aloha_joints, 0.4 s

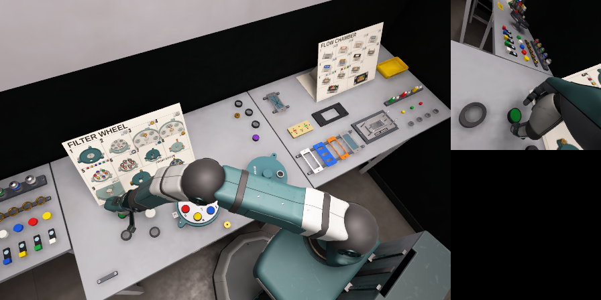R joints -34 77 75 -8 0, 590 381 892, 0 0 -100, 83 56 -1, 28, tips 15 17 124, 15 77 126, 6 43 74. Torso joints 870. Base. Camera 178 338 1943, 31 -37 -88, -65 -75 9
[-0.600, 1.337, 1.311, -0.147, 0.000, 0.29, 0.015, 0.017, 0.124, 0.015, 0.077, 0.126, 0.006, 0.043, 0.074, 0.870, 0.000, 0.000, 0.000]

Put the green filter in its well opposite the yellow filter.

[-0.602, 1.344, 1.301, -0.149, -0.001, 0.30, 0.015, 0.017, 0.124, 0.015, 0.077, 0.126, 0.006, 0.043, 0.074, 0.870, 0.000, 0.000, 0.000]
